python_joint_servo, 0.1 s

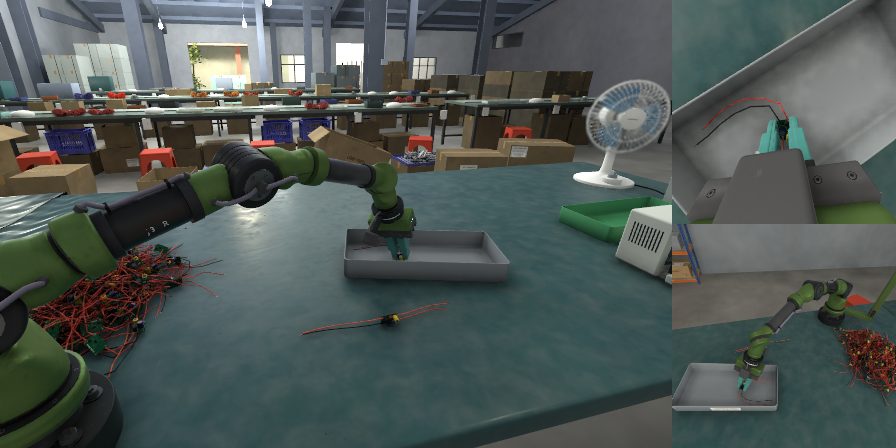R joints 21 70 14 39 -32 56 -32, 663 -199 779, 39 -12 -91, 8 -98 16, 16. Camera -55 -455 1175, 78 48 -40, 52 -85 0
arm.servo_j([0.373, 1.221, 0.250, 0.678, -0.556, 0.980, -0.559])
arm.gripper.move(0.016)

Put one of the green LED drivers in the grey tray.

arm.servo_j([0.373, 1.227, 0.249, 0.679, -0.555, 0.971, -0.556])
arm.gripper.move(0.028)
